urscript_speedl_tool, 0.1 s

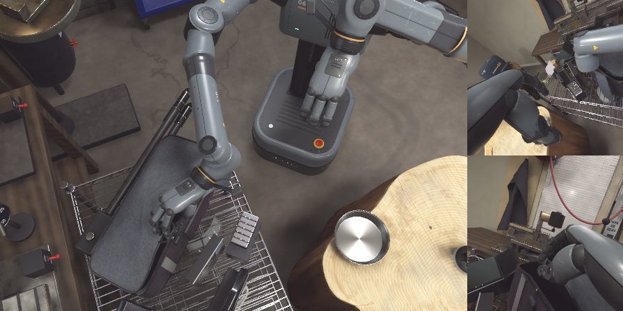R -178 961 204, -27 76 -59, -79 -53 -32, 12, tips 17 41 123, 25 62 124, 6 76 124, -14 63 120. L 155 750 438, 0 100 0, 40 0 92, 69, tips 17 -5 124, 27 -88 125, 6 -92 125, -16 -89 121. Camera 1219, -3 92 39, 100 3 0

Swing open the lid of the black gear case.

speedl(in_tool([0.023, 0.056, -0.070, 0.21, 0.36, 0.37]), a=5) # right
rq_move(255) # right
set_thumb([0.000, 0.000, 0.000]) # right
set_index([0.000, 0.000, 0.000]) # right
set_middle([0.000, 0.000, 0.000]) # right
set_ring([0.000, 0.000, 0.000]) # right
speedl(in_tool([-0.001, 0.000, 0.000, 0.00, 0.00, 0.00]), a=5) # left
rq_move(84) # left
set_thumb([-0.001, 0.047, -0.005]) # left
set_index([0.003, -0.015, -0.001]) # left
set_middle([0.000, 0.000, 0.000]) # left
set_ring([0.000, 0.000, 0.000]) # left
